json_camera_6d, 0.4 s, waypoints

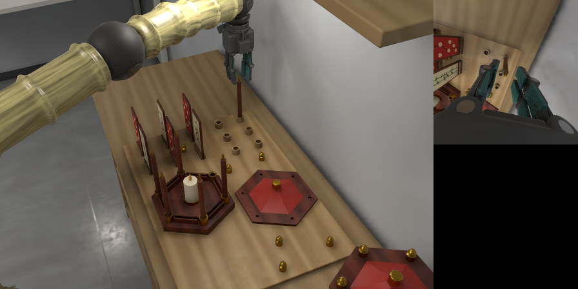R 68 -215 1454, 5 76 64, 93 -28 25, 36. Base. Camera 974, -5 -76 -65
{"arm": {"position": [0.068, -0.215, 1.454], "rotation": [-0.369, -0.584, 0.723, 0.928, -0.275, 0.252], "gripper": 0.036}, "base": [0.000, 0.000, 0.000]}

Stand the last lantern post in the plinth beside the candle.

{"arm": {"position": [0.071, -0.171, 1.491], "rotation": [-0.369, -0.585, 0.723, 0.928, -0.276, 0.250], "gripper": 0.026}, "base": [0.000, 0.000, 0.000]}
